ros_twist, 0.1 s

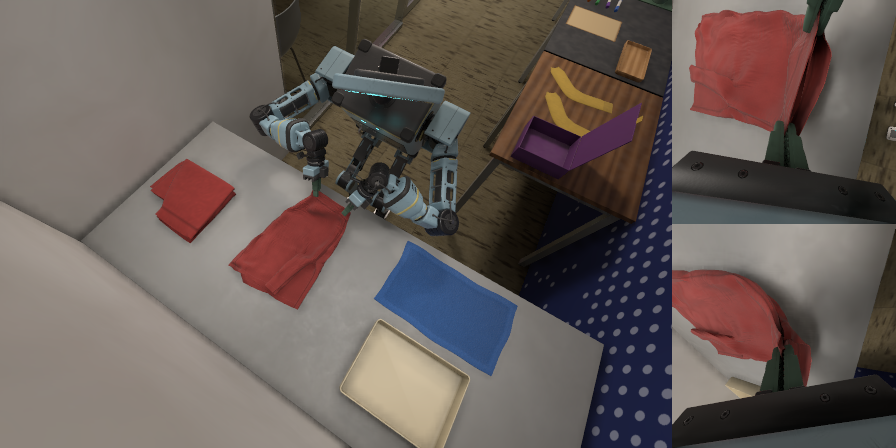R 502 -44 877, 43 32 -84, -89 0 -45, 3. L 509 98 884, 45 -27 -85, -88 1 -47, 4. Base. Camera 993 334 1907, -37 -21 -90, -56 83 4

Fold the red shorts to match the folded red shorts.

right_twist: {linear: {x: -0.059, y: 0.037, z: -0.089}, angular: {x: 0.00, y: 0.00, z: 0.00}}
right_gripper: {position: 0.004}
left_twist: {linear: {x: -0.060, y: 0.038, z: -0.093}, angular: {x: 0.04, y: -0.06, z: 0.04}}
left_gripper: {position: 0.000}
cmd_vel: {linear: {x: 0.000, y: 0.000}, angular: {z: 0.00}}
